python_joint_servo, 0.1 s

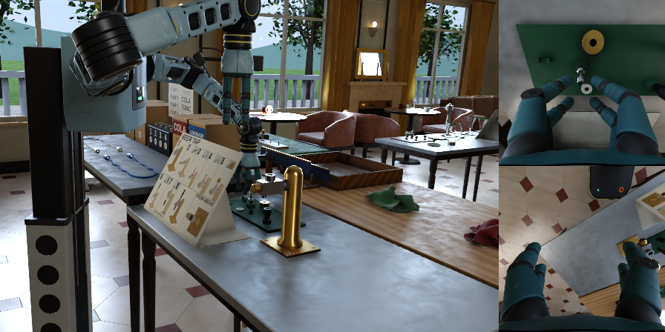R joints 122 75 -97 120 -71 106 137, 372 -300 420, 0 0 -100, 0 100 0, 112, tips 19 -66 131, 19 66 131, -19 66 131, -19 -66 131. L joints 85 65 -119 100 -99 58 -23, 424 343 84, -1 0 -100, 50 -87 -1, 24, tips 19 20 131, 19 -20 131, -19 -20 131, -19 20 131. Torso joints 810. Base. Camera 364 -1348 544, 4 98 -22, 100 -3 4
right.servo_j([2.128, 1.316, -1.693, 2.100, -1.232, 1.857, 2.396])
right.gripper.move(0.112)
right.move_thumb(0.019, -0.066, 0.131)
right.move_index(0.019, 0.066, 0.131)
right.move_middle(-0.019, 0.066, 0.131)
right.move_ring(-0.019, -0.066, 0.131)
left.servo_j([1.480, 1.140, -2.073, 1.739, -1.725, 1.009, -0.400])
left.gripper.move(0.024)
left.move_thumb(0.019, 0.020, 0.131)
left.move_index(0.019, -0.020, 0.131)
left.move_middle(-0.019, -0.020, 0.131)
left.move_ring(-0.019, 0.020, 0.131)
torso.move(0.810)
base.move(0.000, 0.000, 0.000)

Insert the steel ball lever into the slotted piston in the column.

left.servo_j([1.479, 1.141, -2.074, 1.740, -1.726, 1.008, -0.399])
left.gripper.move(0.018)
left.move_thumb(0.019, 0.015, 0.131)
left.move_index(0.019, -0.015, 0.131)
left.move_middle(-0.019, -0.015, 0.131)
left.move_ring(-0.019, 0.014, 0.131)
